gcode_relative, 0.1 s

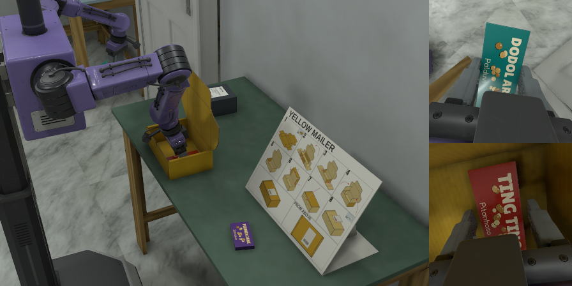R 442 -39 21, 26 1 -97, 3 -100 0, 74. L 377 693 68, -17 19 -97, 75 66 0, 54. Base. Camera 4 -1478 1091, 30 77 -56, 93 -37 -1

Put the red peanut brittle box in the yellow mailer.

T1 G91 G1 X0.1 Y0.1 Z16.0
T2 G91 G1 X0.0 Y0.0 Z0.0 A0.0 B0.0 C0.0 S53.1
